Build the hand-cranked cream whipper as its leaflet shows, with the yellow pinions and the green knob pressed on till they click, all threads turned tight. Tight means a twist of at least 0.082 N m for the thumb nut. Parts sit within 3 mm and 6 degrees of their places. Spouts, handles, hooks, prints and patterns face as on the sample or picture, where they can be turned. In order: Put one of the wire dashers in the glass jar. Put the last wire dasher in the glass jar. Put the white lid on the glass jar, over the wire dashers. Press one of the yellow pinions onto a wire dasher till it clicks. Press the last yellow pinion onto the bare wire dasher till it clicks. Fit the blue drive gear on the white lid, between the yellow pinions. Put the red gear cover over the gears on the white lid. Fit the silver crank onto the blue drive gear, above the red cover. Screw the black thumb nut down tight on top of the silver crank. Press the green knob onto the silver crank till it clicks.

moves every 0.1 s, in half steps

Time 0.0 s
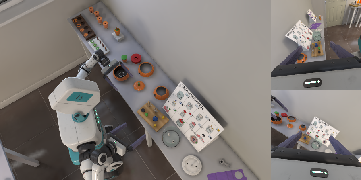C562 R475806345561548563578476442128e425812239 L456842438564542436426510433128e370875490

R500500500500500500460 L500500500500500500460
R509502507507498507460 L492490503493502507460
R523506519515494518460 L483476509484506518460
R534512525524492525500 L475460508475508524460
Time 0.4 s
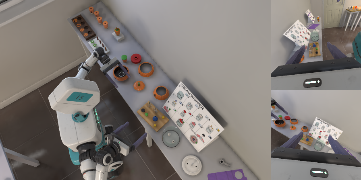C562 R478806347557549567581484443115e426813239 L454839439560542432424502435100e371872492

R538518527528490528460 L470448502469510527460
R536522523531488530460 L471442492465510525460
R535528521533488530460 L478438485463510524463
R531534518533490530460 L485440480461510522500
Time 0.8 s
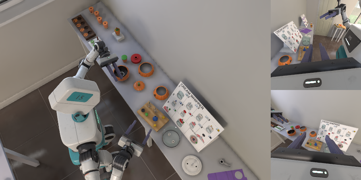C562 R487812352538541583585520452088e431822239 L447825437545531417423467446030e373866496

R529536516532492528460 L492444475461508522500
R527536516534494527500 L500448470461504522500
R524536515534494527500 L508450469461504522500
R524536515534496527460 L516456469459502522500
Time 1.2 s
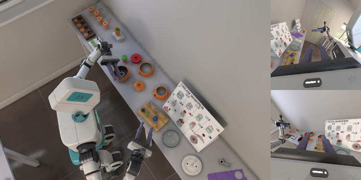C562 R492819355527527592581545463054e435838240 L447815432539515409428444460030e377866496

R523536517534500527476 L522462473461498524500
R521534517535502529500e496568515 L529470474463496525500
R519532519533502532500e496556515 L535476477463494525500
R521530521531506532500 L544482480463492525500
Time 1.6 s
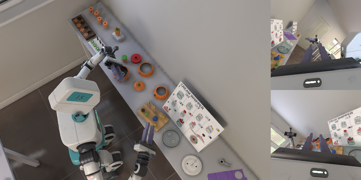C562 R497828360523505597565573480030e434852243 L455808425541493409444420481030e378868494

R524528523529508532500 L548490485464490527500
R524526523525508535500 L551498491466488527500
R526522525524508537500 L556504494468486527500
R524522527524508537500 L556510496468486527500
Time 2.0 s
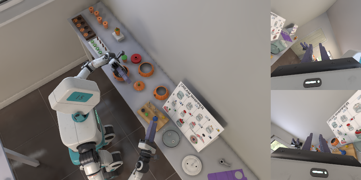C562 R502833365529493595542590494030e435860247 L467807423551480416463407500030e378871493

R522522527522508537500 L557516500468484527500
R520520525520506540500 L555520502468484527500e486508498
R518518526520506540500 L551526503466484527500e486504498
R516520526518506540500 L547532503465484525500
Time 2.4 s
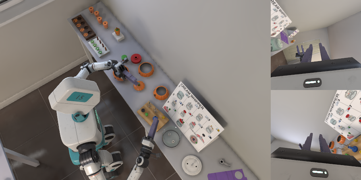C562 R507838371537488592513599508030e439861249 L478812423565472430482404521030e376872492

R514520524516504540500 L541536502465484523500
R509522523516504542500 L535540501463486524500
R505528523514502542500 L528544496463488524500
R502534526512500543500 L521548493465490525500
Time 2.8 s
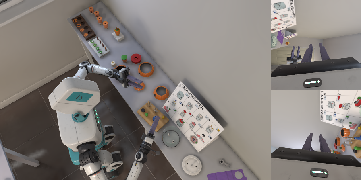C562 R508843377542490590482596519030e444857250 L486822422577467445495412546030e372870493

R498540527508500543500 L519554489468494529500
R492544525507500546500 L518562487470496533500
R490546526505500546500 L521570489473496536500
R490544526502500544500 L521574493479496539500
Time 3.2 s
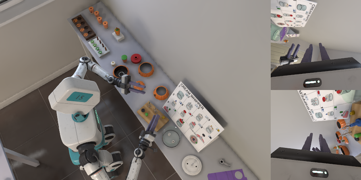C562 R507853383544500590451583525030e450850252 L490836420586476454514425565030e374861498

R489540524502502544500 L522576499484494543500
R491534522500506544500 L521574505486492544500
R495528519498508545500 L520570511490492544500
R496522515496512543500 L518562516490490544500
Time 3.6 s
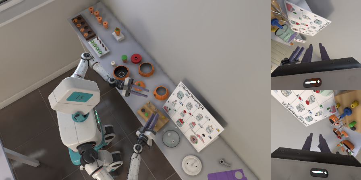C562 R506859387546514587427562528030e457844255 L495851422592501461532440573030e379853501

R497516510496514543500 L514554516490488544500
R495510507494516541500 L510548511490488544500
R488508504492518542500 L503542510492488544500
R480508501490518540500 L495534507492488546500
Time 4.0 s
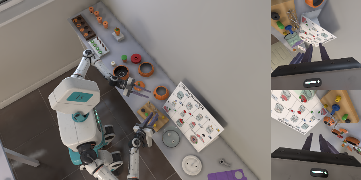C562 R504862389550534580415539536030e463836259 L496861424591529469541457581030e386845502

R470508500488518540500 L484530500492488546500
R459510498484518541500e529458532 L473528492492490546500e538460495
R449512495483518539500 L462526489494490545500
R440512492481518537500 L450522487496492545500
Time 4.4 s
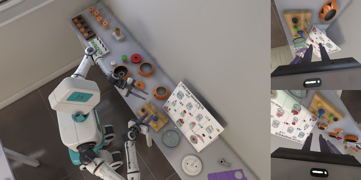C562 R494864388547557568413518545030e469828266 L490867423578556474546476586030e393837502

R434512491481518537500 L439518486497492547500
R430510490481522535500e531454558 L432516490497492547500
R428506488481526533500e530448568 L426516492499492547500
R432504492484526529500 L427512496498490543500
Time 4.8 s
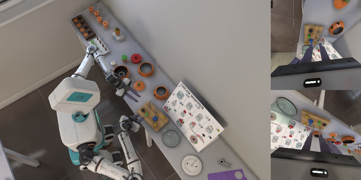C562 R479865385540576551419503559030e476819278 L474870421556579477545493589030e398830500

R445502494487526522500 L436510501499488536500
R465502497492518513500 L456508502499490524500
R486500500497508507500 L482504503
R498500500
